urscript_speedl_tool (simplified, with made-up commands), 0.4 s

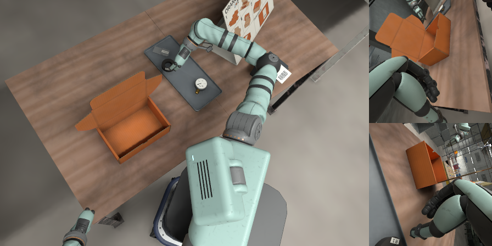R 77 1081 640, -39 92 1, -45 -18 -88, 21, tips 13 4 105, 17 36 99, 4 39 99. L -199 1046 46, -16 96 22, -27 17 -95, 21, tips 1 7 102, 15 -28 95, 4 -26 99. Base. Camera 1179, 11 93 34, 99 -12 0

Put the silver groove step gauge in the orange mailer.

right: speedl(in_tool([-0.110, -0.122, 0.048, 0.16, 0.19, -0.20]), a=5)
right: rq_move(103)
right: set_thumb([-0.003, 0.001, 0.000])
right: set_index([0.003, 0.088, 0.016])
right: set_middle([-0.002, 0.077, 0.017])
left: speedl(in_tool([0.000, 0.000, 0.000, 0.00, 0.00, 0.00]), a=5)
left: rq_move(97)
left: set_thumb([0.029, -0.024, 0.005])
left: set_index([0.010, -0.113, 0.025])
left: set_middle([-0.002, -0.124, 0.017])
set_base([0.000, 0.000, 0.000])
